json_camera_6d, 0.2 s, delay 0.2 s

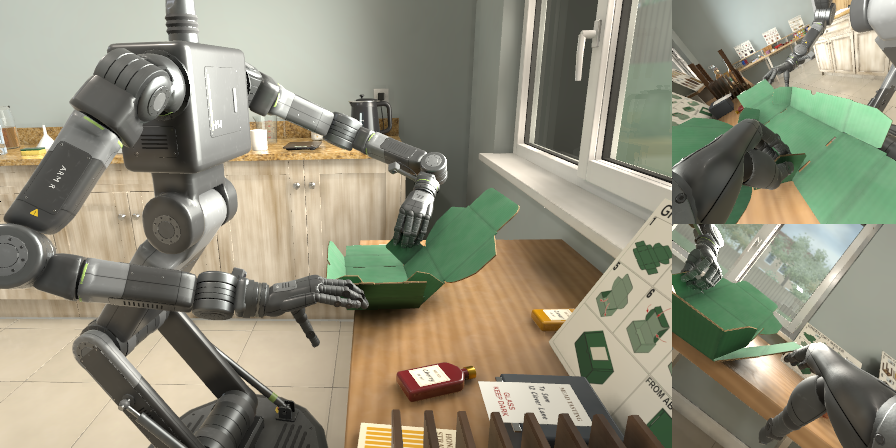R 2 174 849, 69 66 29, 71 -69 -11, 96, tips 15 -12 123, 21 104 125, 4 106 125, -13 107 121, -27 102 103. L 161 43 1176, -28 95 17, 31 -8 95, 0, tips 16 -42 123, 22 -54 125, 2 -51 125, -12 -49 121, -28 -50 110. Base. Camera 1216, -3 -96 -29
{"right": {"position": [0.002, 0.174, 0.849], "rotation": [-0.128, -0.288, 0.949, 0.713, -0.692, -0.114], "gripper": 0.096, "thumb": [0.015, -0.012, 0.123], "index": [0.021, 0.104, 0.125], "middle": [0.004, 0.106, 0.125], "ring": [-0.013, 0.107, 0.121], "little": [-0.027, 0.102, 0.103]}, "left": {"position": [0.161, 0.043, 1.176], "rotation": [-0.911, -0.314, 0.267, 0.307, -0.084, 0.948], "gripper": 0.000, "thumb": [0.016, -0.042, 0.123], "index": [0.022, -0.054, 0.125], "middle": [0.002, -0.051, 0.125], "ring": [-0.012, -0.049, 0.121], "little": [-0.028, -0.050, 0.110]}, "base": [0.000, 0.000, 0.000]}

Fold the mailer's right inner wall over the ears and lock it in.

{"right": {"position": [0.002, 0.174, 0.849], "rotation": [-0.128, -0.288, 0.949, 0.713, -0.692, -0.114], "gripper": 0.096, "thumb": [0.015, -0.012, 0.123], "index": [0.021, 0.105, 0.125], "middle": [0.004, 0.106, 0.125], "ring": [-0.013, 0.107, 0.121], "little": [-0.028, 0.104, 0.102]}, "left": {"position": [0.146, 0.049, 1.174], "rotation": [-0.966, -0.104, 0.237, 0.254, -0.203, 0.946], "gripper": 0.000, "thumb": [0.021, -0.080, 0.100], "index": [0.019, -0.031, 0.113], "middle": [0.005, -0.039, 0.118], "ring": [-0.012, -0.046, 0.119], "little": [-0.028, -0.050, 0.110]}, "base": [0.000, 0.000, 0.000]}
